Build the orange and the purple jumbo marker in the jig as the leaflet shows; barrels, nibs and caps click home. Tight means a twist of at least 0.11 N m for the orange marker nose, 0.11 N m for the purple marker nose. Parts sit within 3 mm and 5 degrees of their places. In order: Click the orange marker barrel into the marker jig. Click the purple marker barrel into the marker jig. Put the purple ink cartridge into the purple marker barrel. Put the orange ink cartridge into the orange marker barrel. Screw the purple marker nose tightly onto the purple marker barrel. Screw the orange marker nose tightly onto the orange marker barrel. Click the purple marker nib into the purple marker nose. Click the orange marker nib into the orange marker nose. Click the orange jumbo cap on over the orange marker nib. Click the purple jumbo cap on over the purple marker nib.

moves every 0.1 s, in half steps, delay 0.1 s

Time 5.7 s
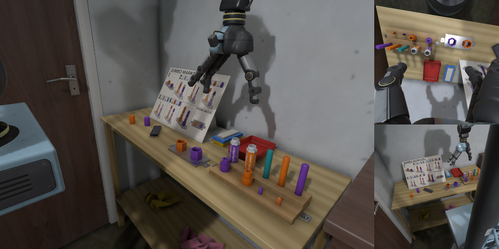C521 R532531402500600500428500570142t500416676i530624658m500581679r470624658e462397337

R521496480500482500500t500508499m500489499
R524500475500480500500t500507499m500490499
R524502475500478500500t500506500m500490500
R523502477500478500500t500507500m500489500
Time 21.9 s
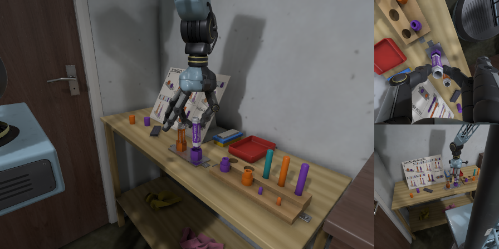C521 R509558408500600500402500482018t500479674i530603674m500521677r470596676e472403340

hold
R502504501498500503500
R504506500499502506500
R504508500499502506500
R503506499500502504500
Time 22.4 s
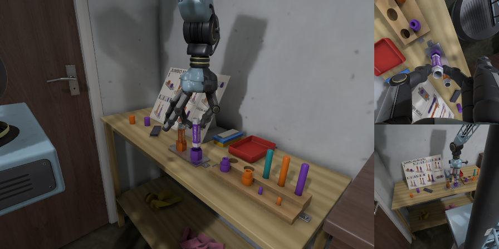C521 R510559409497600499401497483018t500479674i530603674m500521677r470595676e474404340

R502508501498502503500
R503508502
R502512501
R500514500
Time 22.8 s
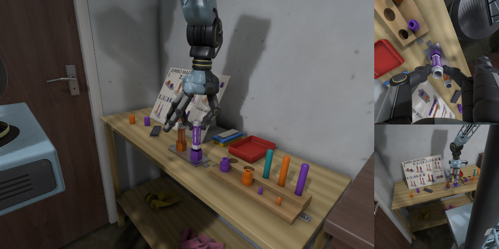C521 R510561409495600498401495484018t500479674i530603674m500521677r470595676e477406341

R498518499
R500520500
R500524500
R500526500
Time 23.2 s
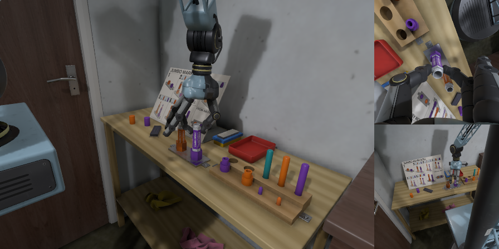C521 R510565409495600498401495484018t500479674i530603674m500521677r470595676e479407342

R499528497
R499528497
R499530497
R500534500
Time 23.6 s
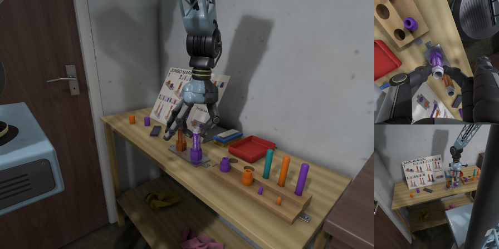C521 R510568409496600499401496484018t500480674i530603674m500522677r470595676e481409344

R500534500
R498524499
Rm500448468
hold
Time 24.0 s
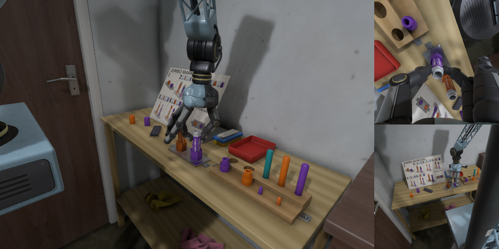C521 R510571409496600499401496484018t500480674i530603674m500521676r470595676e483411345

R497514498
R497506498
R498500499
R498496499
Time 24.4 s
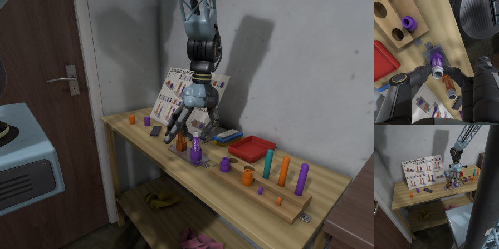C521 R510571409495600499401495484018t500480674i530603674m500521677r470595676e483411345

R498496499
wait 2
R498498499t500518493i500503498m500471488
Rt500501500i500501500m500499500
Rt500499500m500500501
Rm500500499
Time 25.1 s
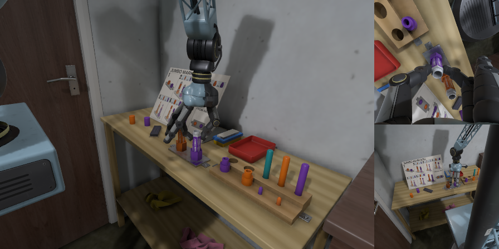C521 R510570409495600498401495484021t500478675i530602674m500522678r470595676e483410344

R500496500t500500499m500500499
R500490500t500500499m500501499r500502499
R500474500t500497500i500503498m500504500r500505498
R501456498t500496500m500504500
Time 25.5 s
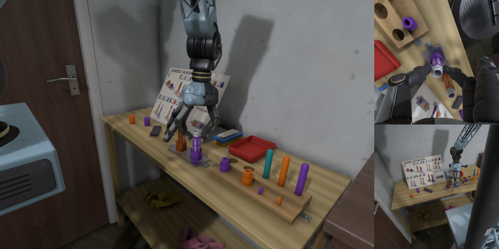C521 R510569408495600498401495484025t500476675i530603673m500524677r470596676e482410344

R506444494i500502499m500503500r500504498
R515440486t500497500i500509494r500512493
R541454466502502501500t500498501i500513491r500516490
R567472443500504500500t500498501i500513490r500519488
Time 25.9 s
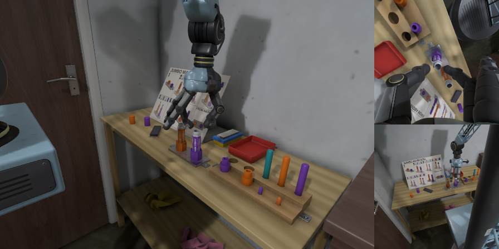C521 R512557407496600498401496484032t500472675i530610669m500527677r470605671e476405339

R585490425500506500500t500498501i500508494m500501501r500513490
R591498422501506498500i500505496r500509492
R592500420502506497500i500505496r500504496
R593500419499506497500i500505495
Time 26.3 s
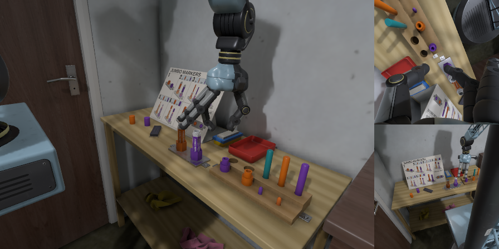C521 R530555392496600500401496488034t500471676i530619662m500528678r470618662e478405329

R593500419499506497500i500505495r500508493
R593500419500506496500i500505496r500508493
R593500419500506496500i500505496r500505496
R591500419499506497500
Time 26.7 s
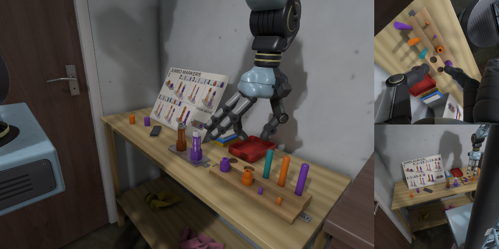C521 R550555375498600500400498492034t500471676i530621660m500528678r470624657e484408320

R589502423499506497500i500502498
R584502427499506497500
R565506443499504497500
R543510463
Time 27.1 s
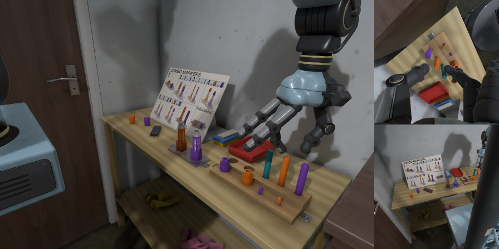C521 R568555359499600500400499496034t500471676i530623659m500528678r470624657e490414313

R520508482i500503497
R506502494
hold
hold
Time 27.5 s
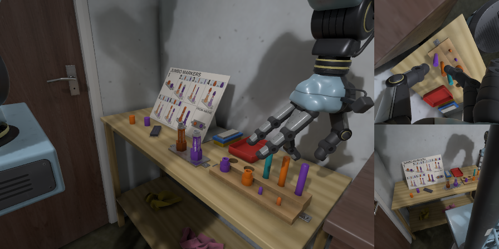C521 R572556356499600500400499497034t500471676i530622659m500528678r470624657e493416310

hold
R502514501t500501500i500502498m500497500
R502528501t500502500m500495499
R502538501t500512497i500499500m500481494r500497502
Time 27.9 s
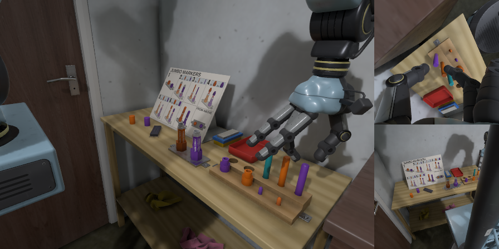C521 R572558356500600500400500497033t500471676i530622659m500527678r470624657e493417310

R500534500t500502500i500503497m500498500r500500499
R498520499t500507498i500502498m500490497r500498501
Rt500497502i500505496m500508503r500503498
R500500500t500497501i500505496
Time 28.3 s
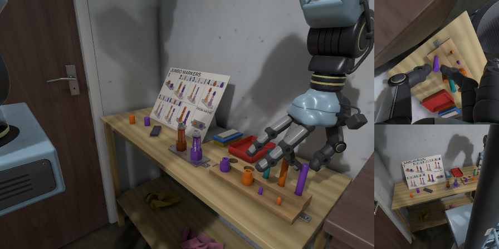C521 R572564356499600500400499497017t500477674i530619662m500517676r470622658e497420311

hold
Ri500504497
Rt500501500m500498500
Rt500504500m500495500
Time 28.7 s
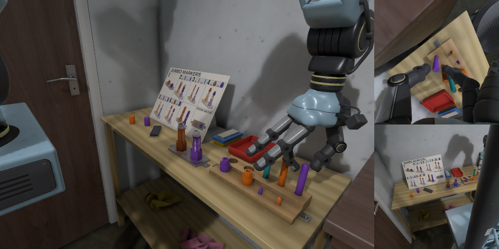C521 R573564356500600500400500497027t500474676i530624657m500524678r470625657e497420311

hold
Rt500504500m500495500
Rt500504500m500495500
Rt500504500m500495500
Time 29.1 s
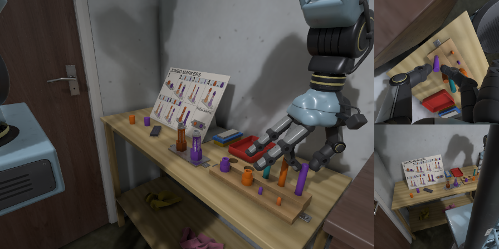C521 R573564356500600500400500497017t500478676i530624658m500518678r470625657e497420311

Rt500504500m500495500
Rt500501500m500497499
Rt500503499i500499501m500493497r500498502
Rt500507497i500495505m500488494r500494505
R500496500i500491508m500487494r500490508
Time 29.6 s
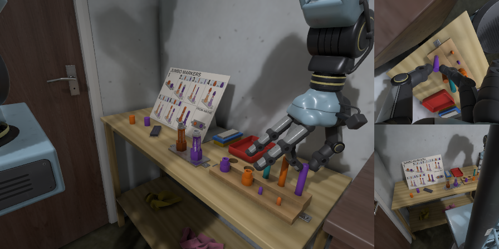C521 R573564356500600500400500497013t500479676i530623658m500515678r470624658e497420311

R500480500t500509497i500491507m500487495r500491507
R498460499i500492506r500492506
R490436497i500492506r500492505
R478416494i500492505r500492505
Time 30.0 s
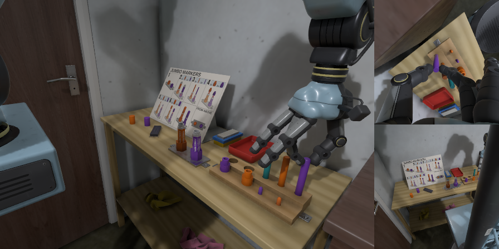C521 R572559356500600500400500497011t500480675i530613666m500515678r470613666e495418311

R447406499i500493505r500492505
R420408508i500497502r500492505
R400426533i500496502r500492505
R398444557i500501499r500493504
